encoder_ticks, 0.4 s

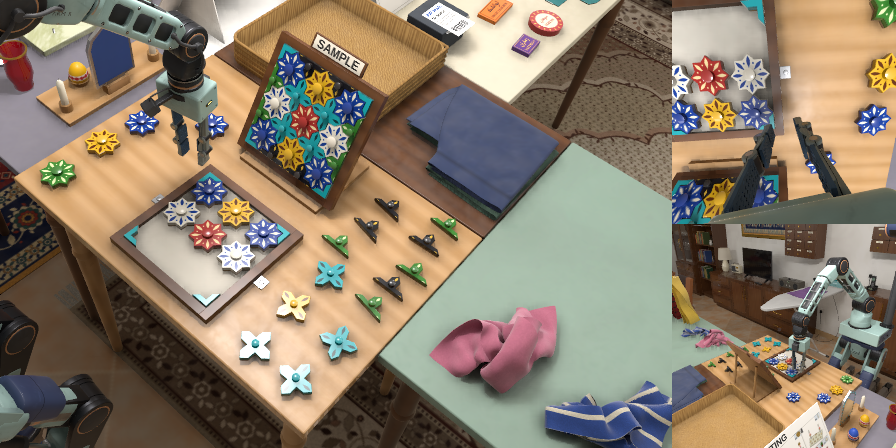R joints 15 42 12 93 -11 46 -10, 563 -63 89, 0 0 -100, -20 98 0, 36. Torso joints 347. Base. Camera -37 -828 1142, 50 33 -80, 65 -75 9
2219,2524,2181,3107,1923,2574,1930,36,347,0,0,2048

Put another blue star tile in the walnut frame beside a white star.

2140,2640,2176,2896,1926,2665,1979,36,347,0,0,2048
